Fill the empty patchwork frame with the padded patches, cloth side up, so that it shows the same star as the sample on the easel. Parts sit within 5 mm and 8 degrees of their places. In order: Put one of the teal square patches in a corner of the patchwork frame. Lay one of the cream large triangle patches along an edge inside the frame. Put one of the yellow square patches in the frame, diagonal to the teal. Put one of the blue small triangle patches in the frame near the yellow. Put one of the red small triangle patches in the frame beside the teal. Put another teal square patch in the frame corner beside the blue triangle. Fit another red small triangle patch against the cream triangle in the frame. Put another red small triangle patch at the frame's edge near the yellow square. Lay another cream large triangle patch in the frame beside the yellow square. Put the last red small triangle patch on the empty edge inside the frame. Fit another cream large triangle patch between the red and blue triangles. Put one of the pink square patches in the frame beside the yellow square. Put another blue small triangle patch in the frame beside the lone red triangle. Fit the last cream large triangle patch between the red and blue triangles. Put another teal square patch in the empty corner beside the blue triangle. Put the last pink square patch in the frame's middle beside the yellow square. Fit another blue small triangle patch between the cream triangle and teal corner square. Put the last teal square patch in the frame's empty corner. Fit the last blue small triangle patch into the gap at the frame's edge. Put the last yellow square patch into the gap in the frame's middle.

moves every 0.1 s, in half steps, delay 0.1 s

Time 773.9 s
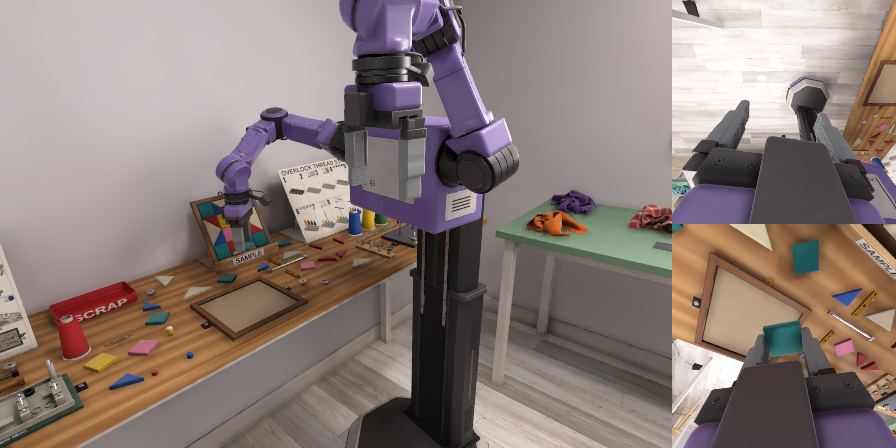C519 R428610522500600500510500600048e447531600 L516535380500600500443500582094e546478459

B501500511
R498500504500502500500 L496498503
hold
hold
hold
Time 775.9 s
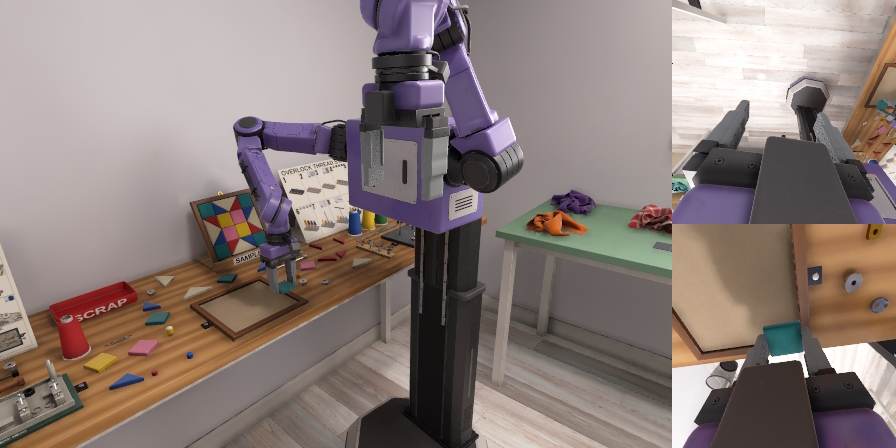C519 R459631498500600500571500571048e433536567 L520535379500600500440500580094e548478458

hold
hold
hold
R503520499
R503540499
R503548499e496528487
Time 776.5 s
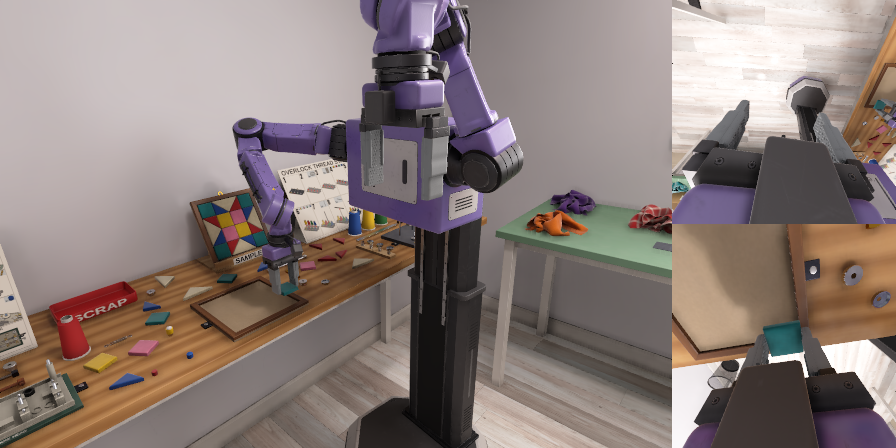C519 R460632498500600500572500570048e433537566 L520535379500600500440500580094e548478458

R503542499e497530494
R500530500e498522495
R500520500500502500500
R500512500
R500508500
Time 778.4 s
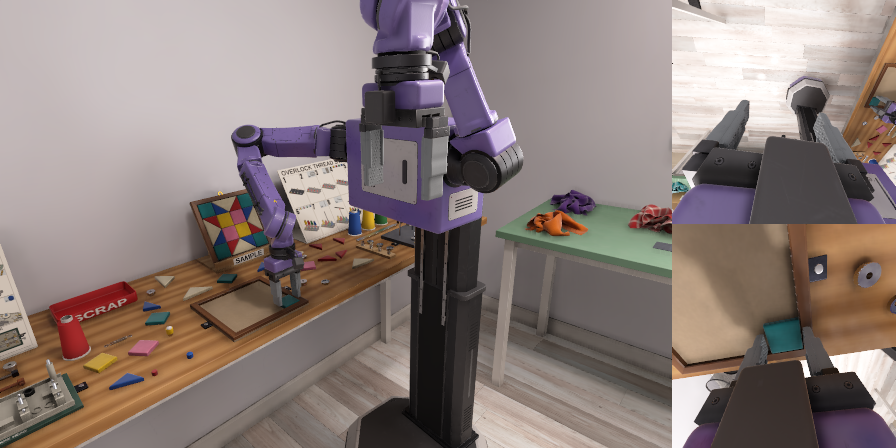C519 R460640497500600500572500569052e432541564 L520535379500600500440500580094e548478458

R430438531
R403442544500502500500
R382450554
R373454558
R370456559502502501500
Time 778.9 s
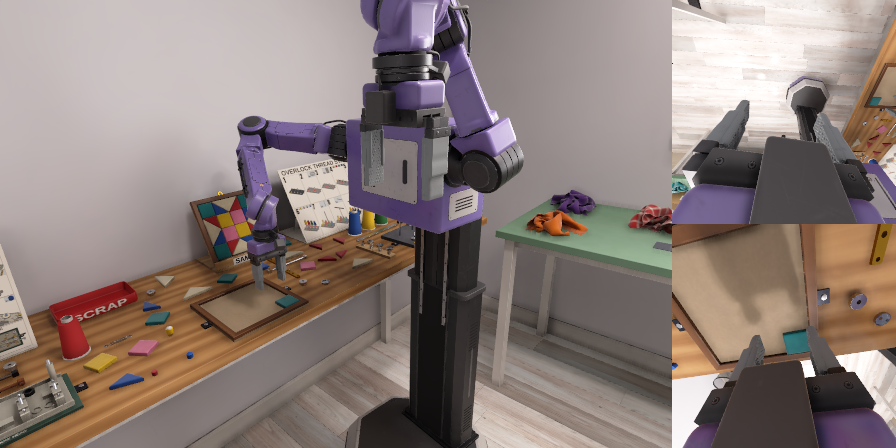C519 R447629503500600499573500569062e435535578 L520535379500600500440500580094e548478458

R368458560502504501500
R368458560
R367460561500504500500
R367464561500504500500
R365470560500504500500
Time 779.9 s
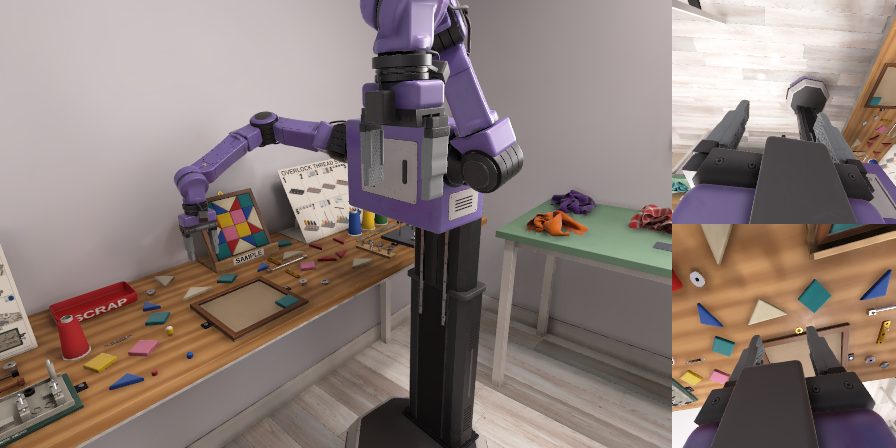C519 R395617527501600500576500565062e441534591 L520535379500600500440500580094e548478458

R362502561499504502500
R365508560
R371518557
R397542546501502503500
R428562530
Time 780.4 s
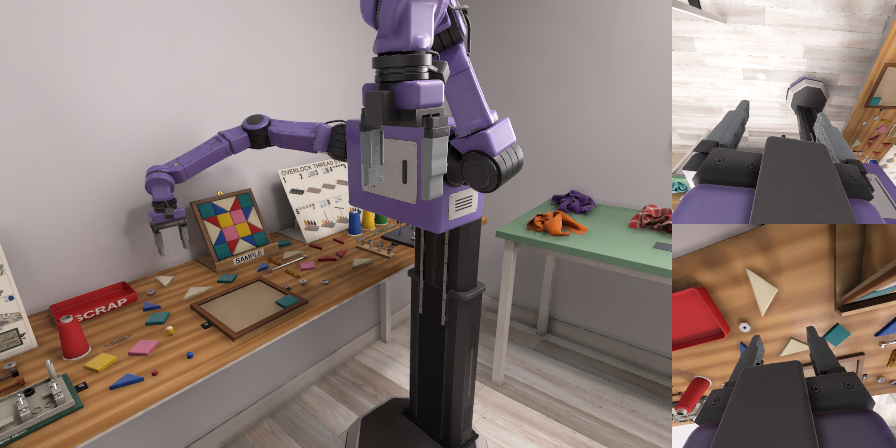C519 R368617539501600499577500563062e436536580 L520535379500600500440500580094e548478458

R458568516
R477560509
R489540503
R495522502
hold
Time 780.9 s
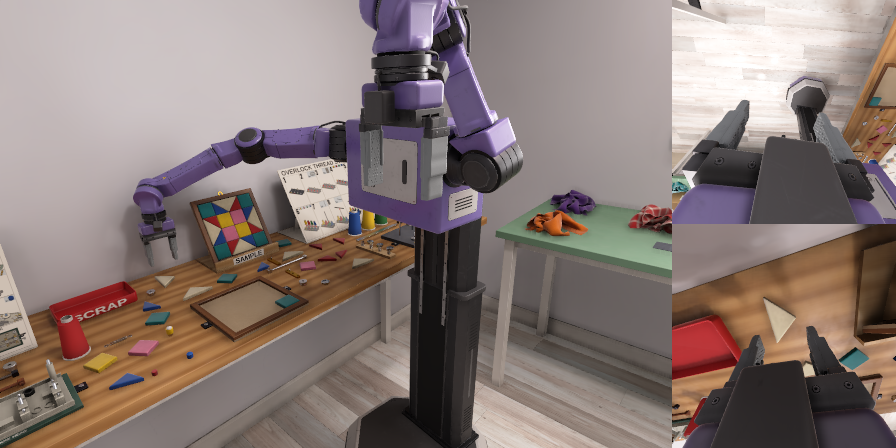C519 R358628543500600500578500563062e433545570 L520535379500600500440500580094e548478458

hold
hold
hold
R503530499500496500500
R502558501500494500500
R502574501500494500500
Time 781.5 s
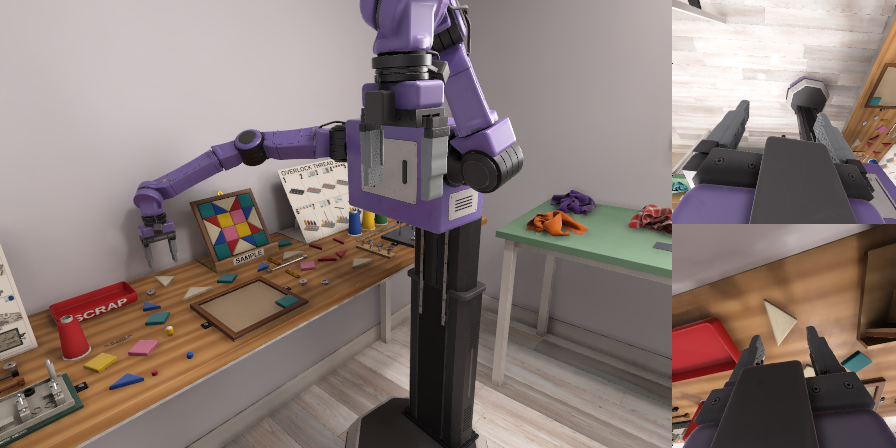C519 R358630543500600500577500563062e433546569 L520535379500600500440500580094e548478458

R500570500
R498552499
R500534500
hold
hold
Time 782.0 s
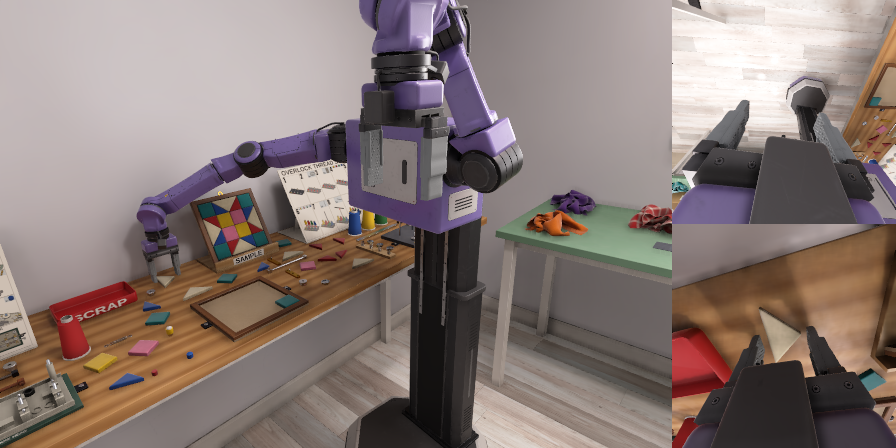C519 R358642543500600500576500565062e433554564 L520535379500600500440500580094e548478458

hold
R500500500500500500481
hold
hold
R501500498500500500493
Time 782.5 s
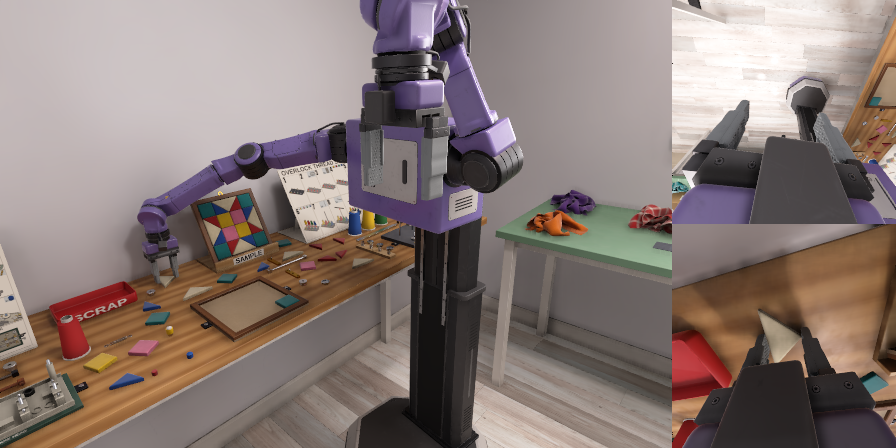C519 R358643543500600500576500565048e433555563 L520535379500600500440500580094e548478458

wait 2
R500500500
R500498500
R499486502
R501470503502500501500
R504444500
R511422497
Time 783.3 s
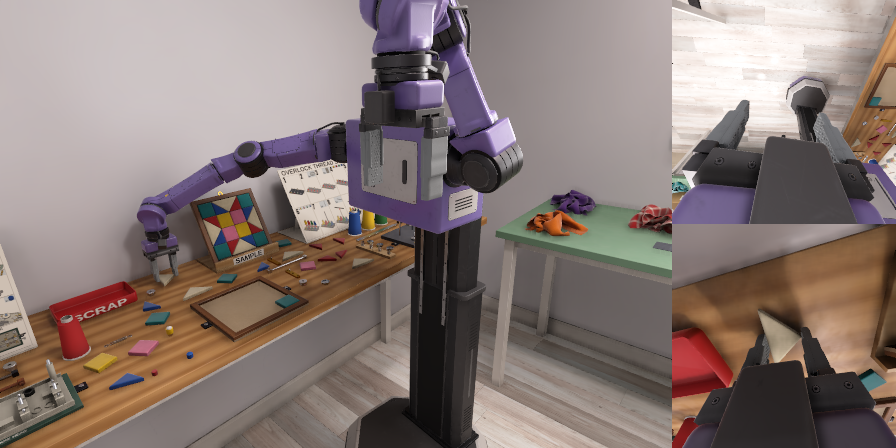C519 R358641543500600500576500565047e433554564 L520535379500600500440500580094e548478458

R522396489500504500500
R533382484501510498500
R558390471501528498500
R582416459501548498500
R604448448500568500500
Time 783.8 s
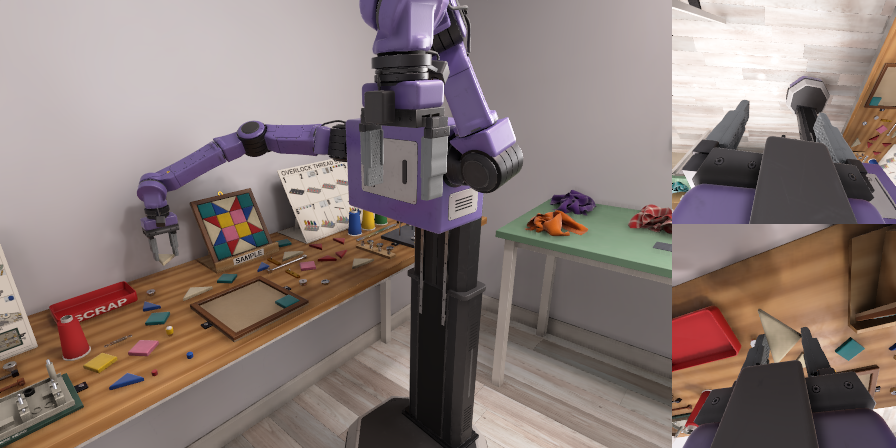C519 R364621540499600500581500559047e434540575 L520535379500600500440500580094e548478458

R614474442498580499500
R615490443498588499500e519492550
R611498443498590499500e515502540
R607500445500592500500
R606500447500592500500
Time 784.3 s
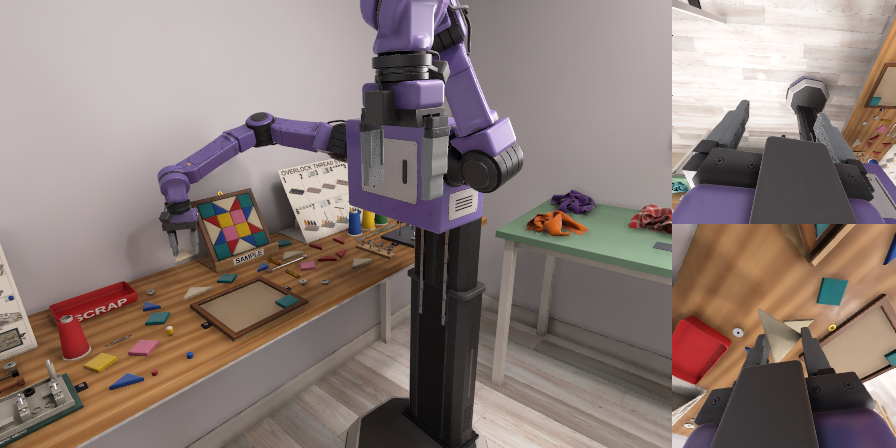C519 R385616530499600500600501509047e439534587 L520535379500600500440500580094e548478458

R607504445500592500500
R609512446498590499500
R610534445498586499500
R606554447498580499500
R595566452500566500500
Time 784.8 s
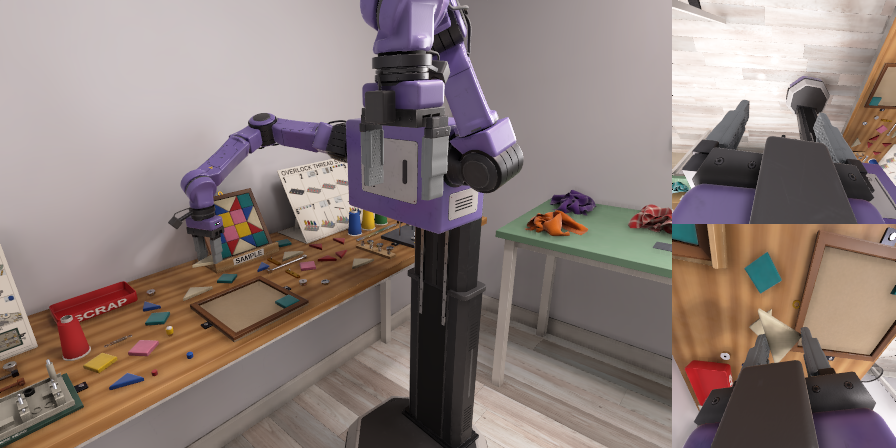C519 R406619519499600500587501451047e440535590 L520535379500600500440500580094e548478458

R580566458500550500500
R561556469498532499500
R545542478498518499500
R527526487
hold
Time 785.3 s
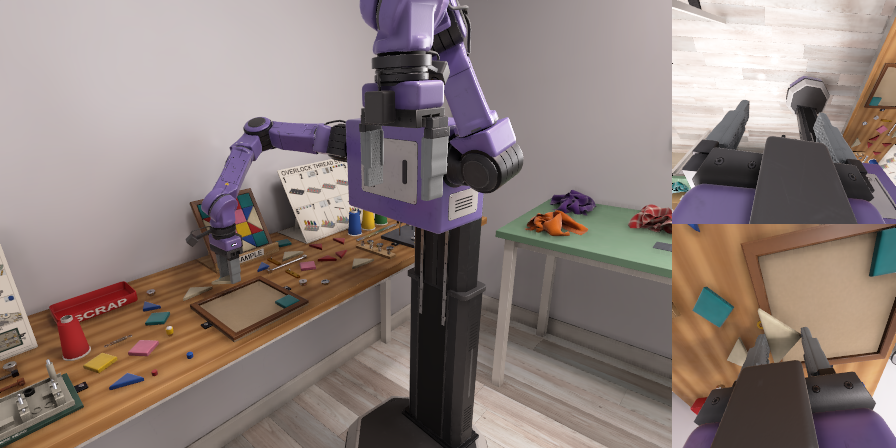C519 R419630512500600500570500429047e437538585 L520535379500600500440500580094e548478458

R506506497
hold
hold
hold
R500518500
R500534500
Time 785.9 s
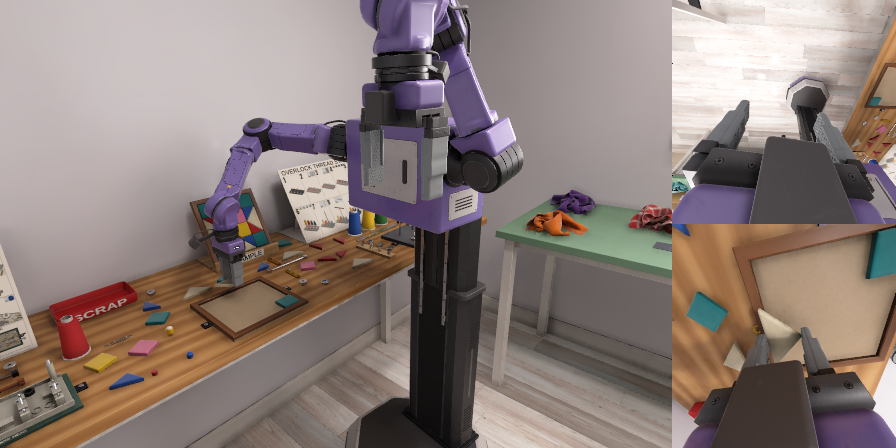C519 R421632511500600500570500428047e437538584 L520535379500600500440500580094e548478458

R500542500
R500538500
R500530500
R500524500
R500518500
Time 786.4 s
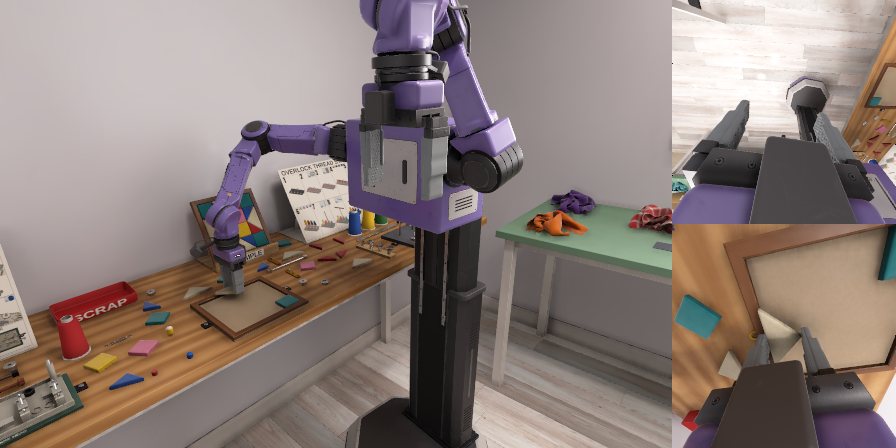C519 R420638511500600500570500428047e436540582 L520535379500600500440500580094e548478458

R500512500
hold
hold
hold
hold
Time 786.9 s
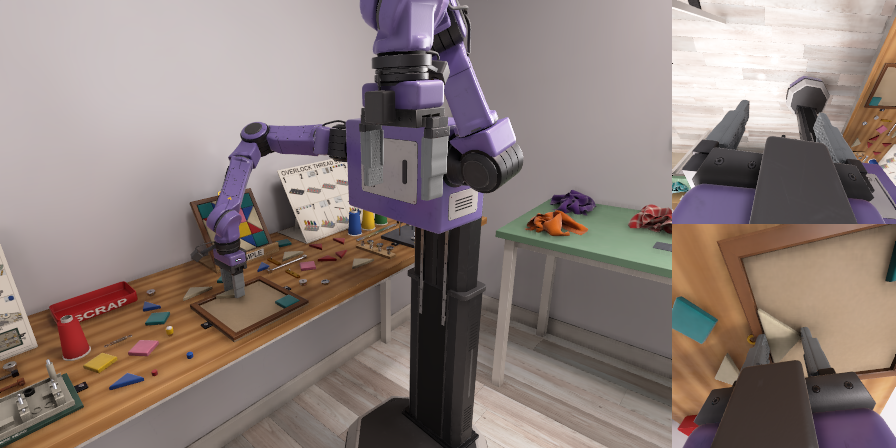C519 R420641511500600500570500428047e436541581 L520535379500600500440500580094e548478458

R500500500500500500510
R500500500500500500505
hold
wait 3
R500490500
R502476501
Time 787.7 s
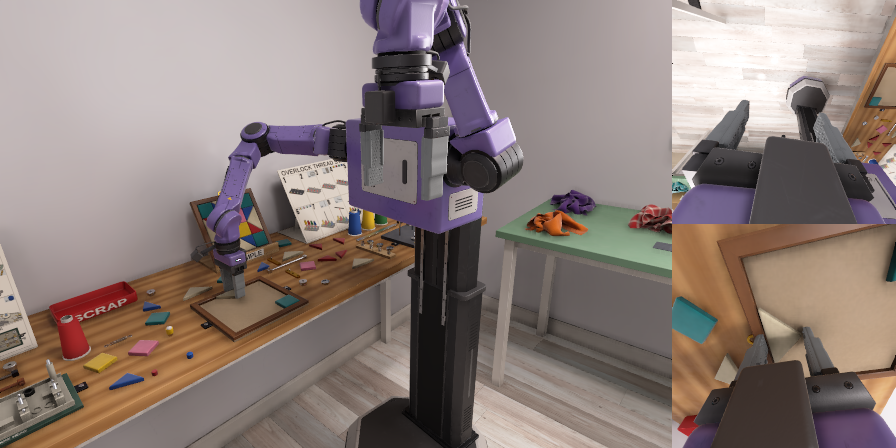C519 R420641511500600500570500428052e436541581 L520535379500600500440500580094e548478458

R502450501
R500422500500500500511
R500392500
R500372500
R500370500
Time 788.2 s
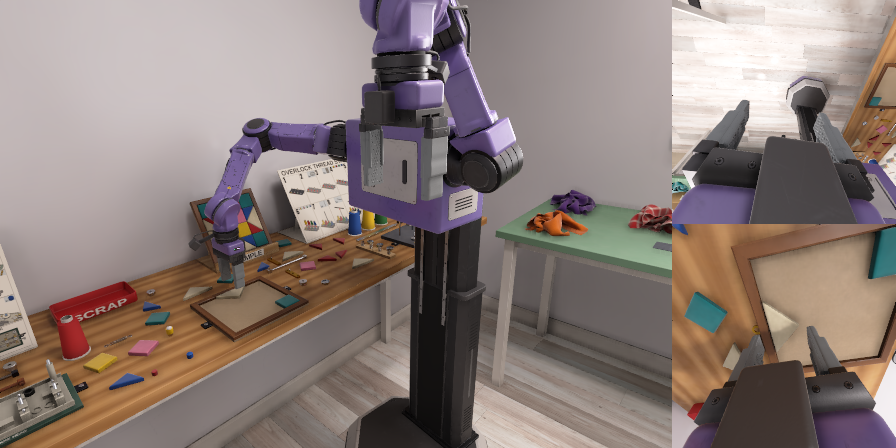C519 R420631511500600500570500428063e437537585 L520535379500600500440500580094e548478458

R502382501501500498500
R500418500
R500454500
R500482500
hold
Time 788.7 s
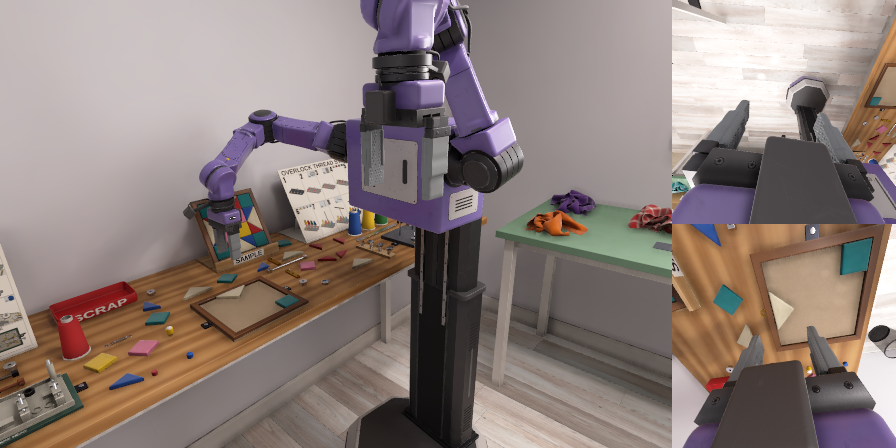C519 R421610511500600500570500428063e440532590 L520535379500600500440500580094e548478458

hold
hold
B499500498
B498500491
B495500481
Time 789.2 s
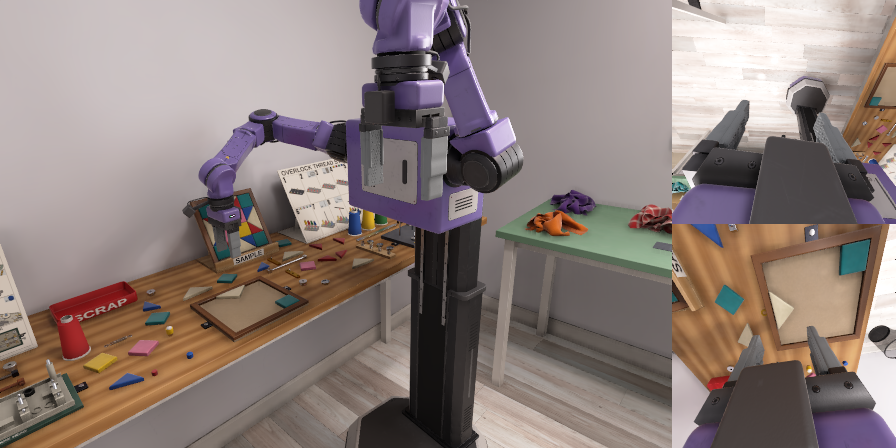C519 R421610512500600500570500428063e440531590 L520535379500600500440500580094e548478458

B492500470
R500500504 L500498504 B489500460
R502500505 L500498504 B487501451
R502500505 L498498504 B485501443
B483501436
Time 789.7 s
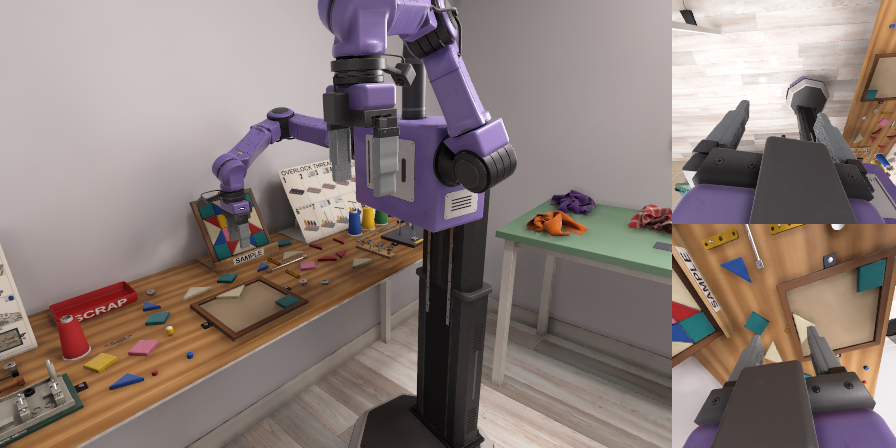C519 R425610533500600500559500419063e453531605 L505535388500600500452500587094e545478462

B482501430
B480501424
B479502420
B478502417
R504498502 B478502416
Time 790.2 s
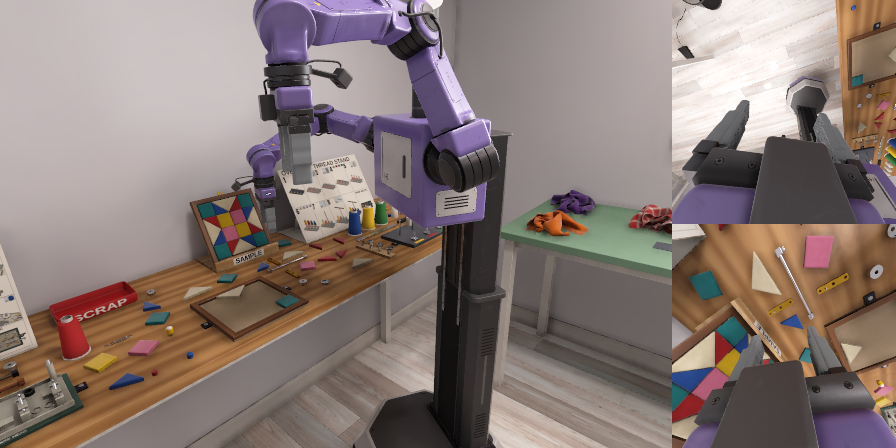C519 R442610572501600500536500407063e487531633 L481535412500600500476500597094e539478471

R502498501 L502500501 B477502417
R500498500500502500500 B477502417
B478502419
B480502423
R501500498500500500500 B481502428
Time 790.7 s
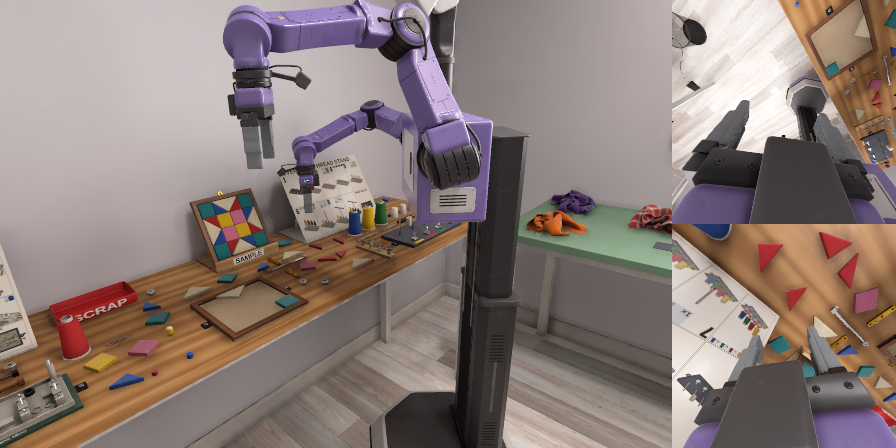C519 R473610609500600500506500400063e535532654 L463535444500600500506500600094e536478484

B482501435
R499500497 B484501442
L500500496 B487501449
B489501456
R496500498 B491501466
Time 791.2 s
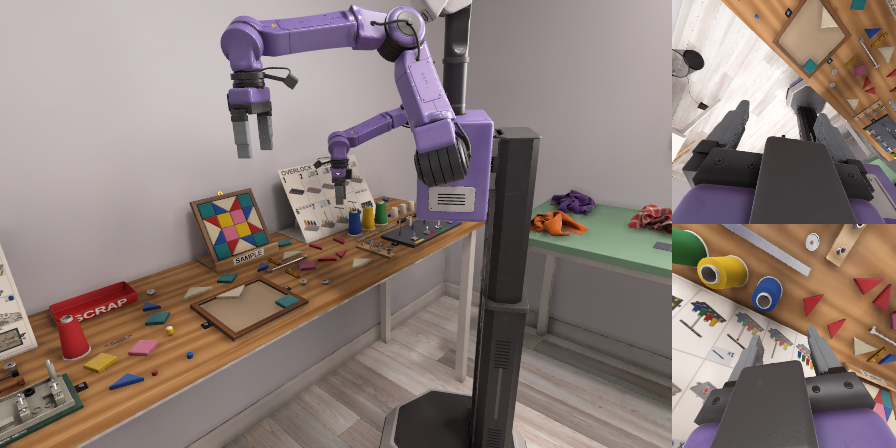C519 R500610628500600500486500401063e574532660 L456535469500600500526500596094e536478494

B494501477
L499500497 B497501487
R496500495 L498502495
L498502495
hold
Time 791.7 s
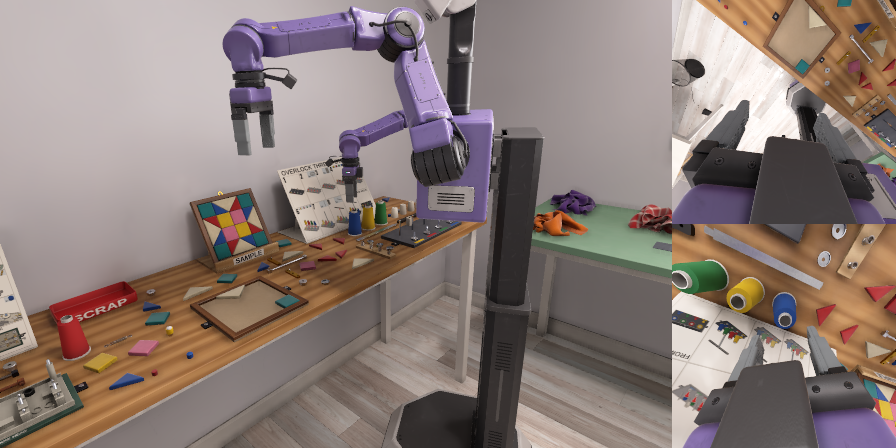C519 R510610633500600500478500402063e586531660 L455535478500600500534500594094e536478497

R500500500
hold
hold
hold
hold
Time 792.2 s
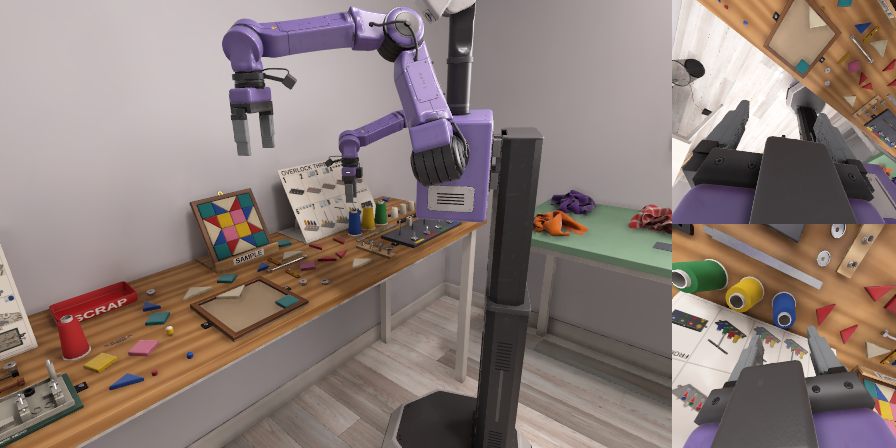C519 R510610633500600500478500402063e586531660 L455535477500600500534500594094e536478497

R511496522500502500500 B500500500
R524490549500506500500
R541484582502512501500
R551478605502518501500
R560476619500526500500
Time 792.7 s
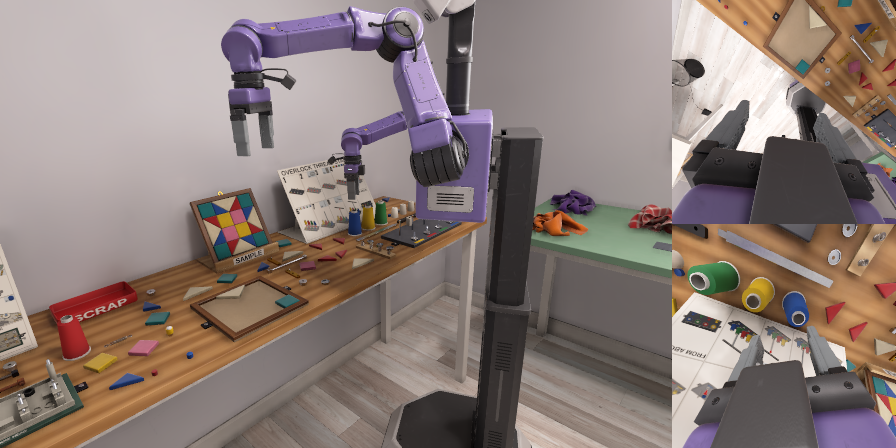C519 R514608641500600500475500403063e591533661 L455535477500600500534500594094e536478497

R562476627500530500500
R564476628501534498500
R565476631501534498500
R565476631501536498500
R566478633501536498500
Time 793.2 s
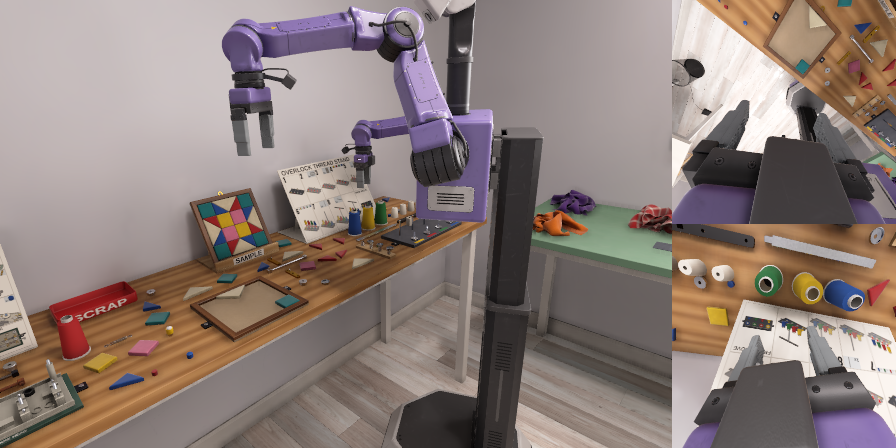C519 R526603665500600500456500410063e608541660 L455535477500600500534500594094e536478497

R566484633501536498500
R566496633501534498500
R562524627501530498500
R557554615501526498500
R548588595503520499500
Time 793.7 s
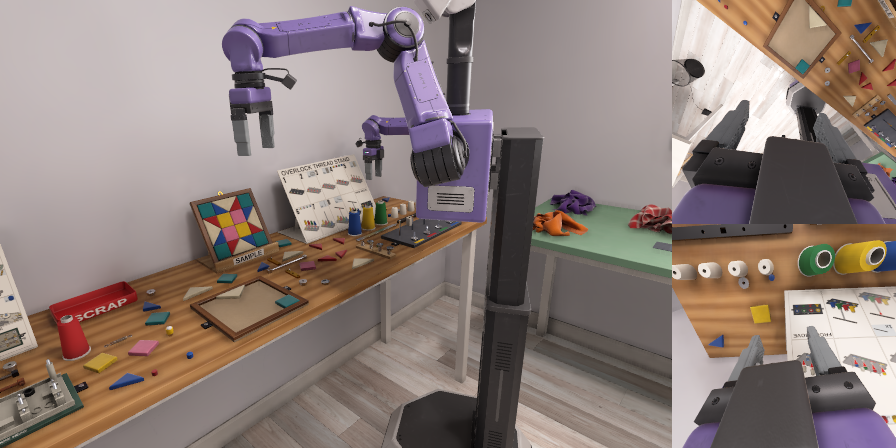C519 R538603691500600499437499423063e615547659 L455535477500600500534500594094e536478497

R536608573
R525612551
R515606532502504501500
R508586520
R505566512
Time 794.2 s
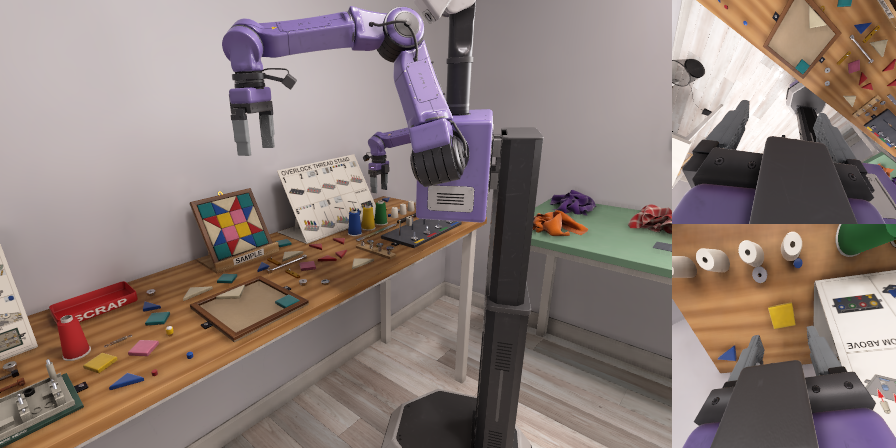C519 R544623703500600499431500427063e613546659 L455535477500600500534500594094e536478497

R503540506
hold
hold
hold
hold
R497530496500498500500
